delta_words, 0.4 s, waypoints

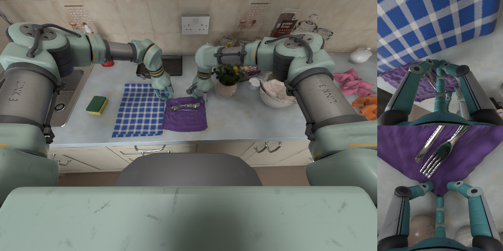R 65 560 490, 0 100 4, -25 -4 97, 33, tips 0 -24 146, 21 13 147, -21 13 147. L -109 542 484, 14 99 3, -18 -1 98, 0, tips 0 5 148, 7 -4 147, -6 -2 149. Base. Head 0 60. Camera 1486, 0 87 50, 100 0 0

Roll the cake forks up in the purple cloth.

R down 5 close 1i500500500m500500500 L right 0 open 57t500465472i461524459m542523454 B500500500
